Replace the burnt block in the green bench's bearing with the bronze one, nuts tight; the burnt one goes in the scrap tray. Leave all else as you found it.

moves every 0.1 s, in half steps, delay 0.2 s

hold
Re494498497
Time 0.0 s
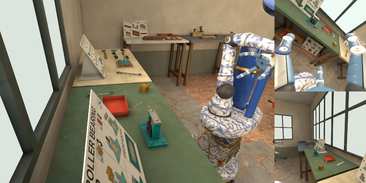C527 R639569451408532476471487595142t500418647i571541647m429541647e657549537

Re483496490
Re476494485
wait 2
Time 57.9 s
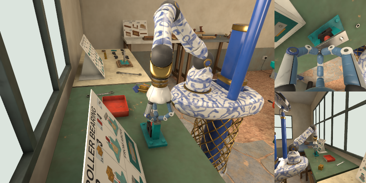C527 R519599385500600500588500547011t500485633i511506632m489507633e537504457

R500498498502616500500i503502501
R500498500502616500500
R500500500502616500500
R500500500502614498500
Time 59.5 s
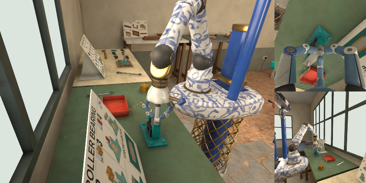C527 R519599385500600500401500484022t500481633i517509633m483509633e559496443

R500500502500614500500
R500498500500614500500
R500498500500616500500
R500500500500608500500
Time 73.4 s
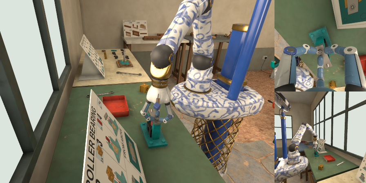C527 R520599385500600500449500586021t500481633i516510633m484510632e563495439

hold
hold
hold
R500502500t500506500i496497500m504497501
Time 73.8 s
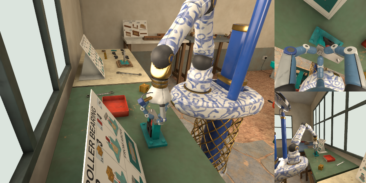C527 R520599385500600500477500597021t500481633i516510633m484510632e565495438

R500504500500496500500
Rt500505500i495497500m504497500
R500500502500496500500i495498500m505497500
R500500502500496500500t500499500i495498500m505497500
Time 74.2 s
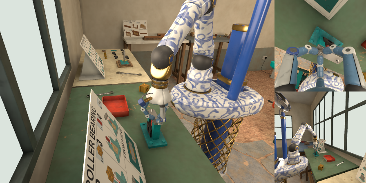C527 R520599385500600500475500597011t500486633i512507633m488507633e564495438

R498500500500488500500t500501499i499499499m501499499
R500500500500450500500t500504498i497498497m503498497
R500500500500408500500t500506496i495497495m506497494
R500500500498390500500t500505497i495497496m506498495
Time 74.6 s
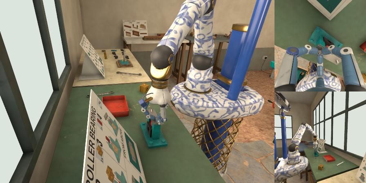C527 R520599385500600500450500586009t500487633i511506633m489506633e564495439

R500498500498386500500m506497496
R500498500498384500500i494496496m506497496
R500498500498384500500t500505497
R500498500498386500500m507497495
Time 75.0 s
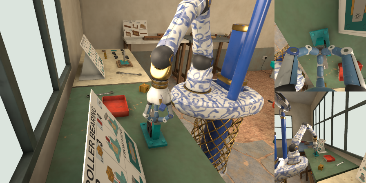C527 R520599385500600500402500518008t500487632i510506632m489506632e560496442

R500498500500386502500
R500498500500384502500
R500498500498384500500
R500498500498384498500
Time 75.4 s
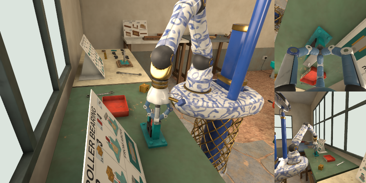C527 R519599385499600500416500446008t500487632i510506632m490506632e556496445

R500498500500384500500
R500498500500386500500
R500498500498388500500
R500498500498386500500
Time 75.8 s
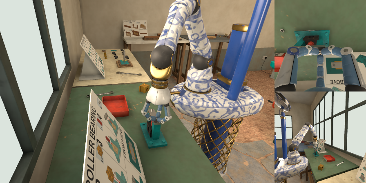C527 R519599385500600500487500401008t500487632i510506632m490506632e551497448

R500498502498386500500
R500498500498386500500i494496495m505496496e468514520
R500498500498386500500
R500500500498386500500
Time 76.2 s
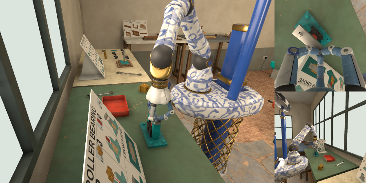C527 R519599385500600500567500426008t500488632i511506632m490506632e545500452

R500500500498386502500
R500500500498386502500
R500500500498386500500
R500500500498386500500
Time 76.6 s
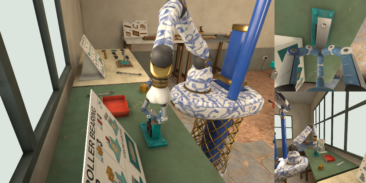C527 R519599385500600500599500514008t500488632i511506632m490506632e539503456

R500500500498392500500
R500500500500432500500
R500500500500478500500
hold
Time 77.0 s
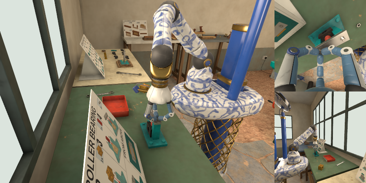C527 R519599385500600500572500569008t500488632i511506632m490506632e533507459

hold
R500500498500502500500t500502499i497498498m503498499
R500500498500504500500t500500501i499500500m501500500
R500500500500504500500t500499500i501500500m499500500
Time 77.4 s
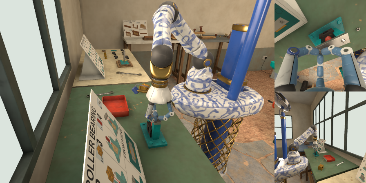C527 R519599385500600500573500568008t500488632i511506632m490506632e533507459

R500498500500512500500t500498500i502501500m498501500
R500498500500550500500t500497500i502501500m497501500
R500500500502592500500t500496500i503502500m497502500
R500500500502612500500t500495500i504503500m496502500
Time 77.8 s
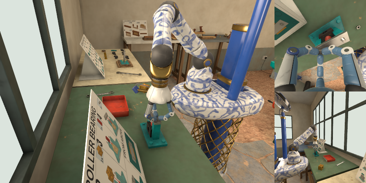C527 R519599385500600500583500555011t500486632i512507632m489507632e535506458

R500500500502616500500m496502500
R500500502502614498500
R500500500502616498500e522486485
R500498500502614500500
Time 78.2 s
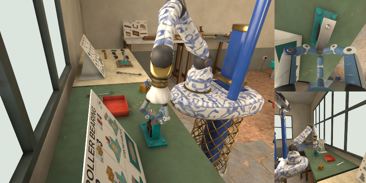C527 R519599385500600500596500473021t500481632i516509632m484509632e542501454

R500500500502614500500
R500500500502614500500
R500500500502614500500
R500498500502616500500
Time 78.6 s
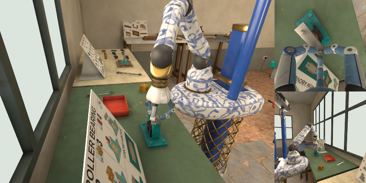C527 R519599385500600500532500405021t500481632i516509632m484509632e547498450

R500500500502614500500
R500500500500614500500
R500500500500614500500
R500500502502616500500
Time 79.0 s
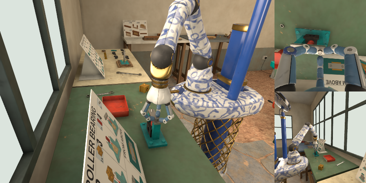C527 R520599385500600500449500414021t500481632i516509632m484509632e553497447

R500500500502616500500
R500498500500614500500
R500498502500614500500
R500500502502616500500
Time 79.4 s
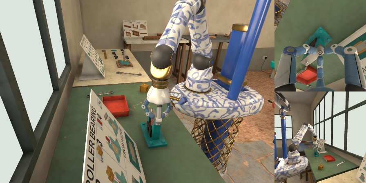C527 R520599385500600500404500474021t500481632i516509632m484509632e558496443

R498500500502616500500e513500490
R500500500500616500500
R500500502500614500500
R500500500500614500500
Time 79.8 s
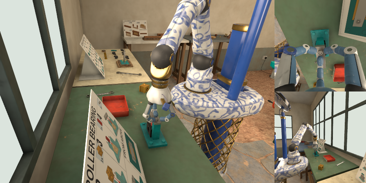C527 R520599385500600500424500565021t500481632i516509632m484509632e561495441

R500500500500606500500
R500500500500566500500
hold
hold
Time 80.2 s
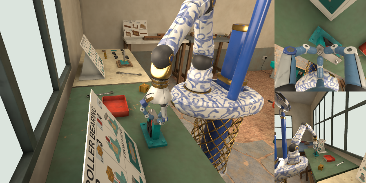C527 R520599385500600500475500597021t500481632i516509632m484509632e565495439

R500500500500500500500
hold
Rt500503500i498499500m502499500
R498500502500498500500t500505500i496498500m504498500
R498500502500496500500i496498500
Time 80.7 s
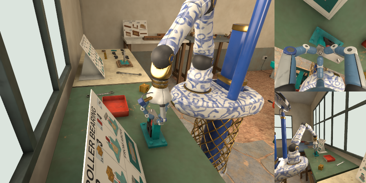C527 R520599385500600500477500597020t500482632i516509632m484509632e565495438

R500500500500496500500t500504500i496497500m504498500
R502500500500496500500t500504500i496497500m504498500
R500500500500496500500t500499500i496497500
R500500500500488500500t500499500i499500499m500499500
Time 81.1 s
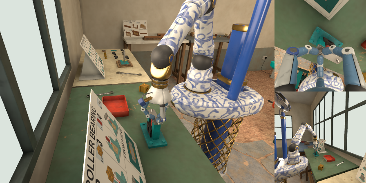C527 R520599385500600500474500597010t500487632i511506633m488507632e564495439

R500502500500450500500t500502498i497498497m503498497
R500500500500408500500t500505497i495497495m506497495
R500500500500388500500t500505497i494496495m507497495
R500500500498386500500
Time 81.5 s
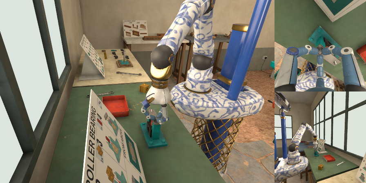C527 R520599385500600500441500581009t500487632i510506632m489506632e563495440

R500500500498386500500m506497497
R500498500498384500500
R500498500500386500500
R500500500498384500500
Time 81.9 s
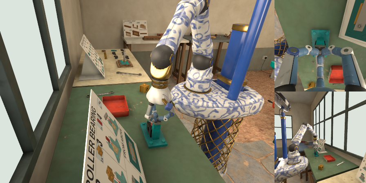C527 R520599385500600500400500507008t500488631i510506632m490506632e559496443

R500500500498386500500
R500500500498386500500
R500500500500386500500
R500498500500384500500
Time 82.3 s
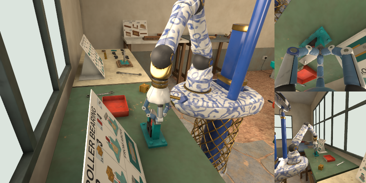C527 R520599385500600500430500429008t500487631i510506632m490506632e555496446

R500498500498384500500
R500500500498384500500
R500500500498384500500
R500500500498386500500e470512520
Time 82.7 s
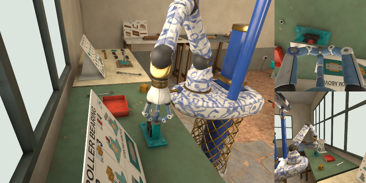C527 R520599385500600500510500400008t500488632i510506632m490506632e550498449

R500500500498386500500
R500500500498384502500
R500498500498384502500
R500498500498386500500
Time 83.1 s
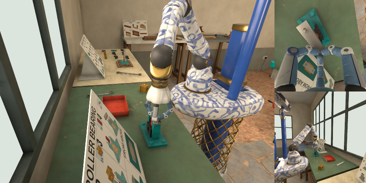C527 R520599385500600500582500443008t500487632i511505632m490506632e544500453

R500500500498386500500
R500500500498384500500
R500500500498386500500i495497497m505496496
R500500500498392502500
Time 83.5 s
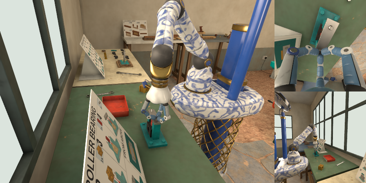C527 R519599385500600500593500536008t500488631i511506632m490506632e537504457

R500498500500434502500
R500494500500476500500
R500490500
R500486500
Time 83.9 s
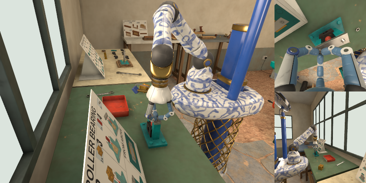C527 R519598385500600500571500570008t500488631i511506632m490506632e534507459

R500484500
R500484500
R500490500
R500496500
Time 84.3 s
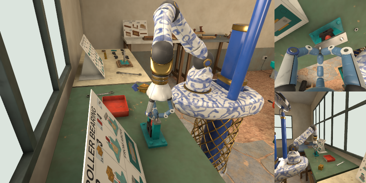C527 R519595385500600500571500570008t500488631i511505632m490506632e535506460

hold
hold
R501498496500510500500
R503500492500524500500
R504500485502546500500
